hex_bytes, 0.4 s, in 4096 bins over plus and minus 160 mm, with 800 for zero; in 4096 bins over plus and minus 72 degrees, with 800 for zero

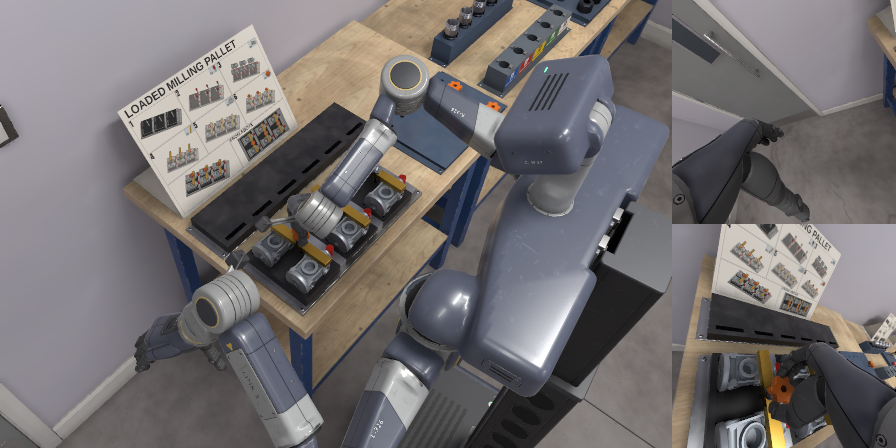R -44 1111 784, 0 100 0, -24 0 97, 35, tips 15 20 124, 24 70 125, 6 70 125, -10 43 56, -22 42 51. L -213 944 412, 8 99 -13, 97 -10 -24, 96, tips 15 12 123, 21 -106 124, 4 -106 125, -13 -107 122, -28 -104 102. Base. Camera 1215, 3 81 59, 100 -3 0

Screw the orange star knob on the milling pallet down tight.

8007F58028017F82BC8C98007EC8017FF8308008008328008027E784B7FD7EB84E8038067FD800800800000800800800800800800800800800800800800800800800800800800
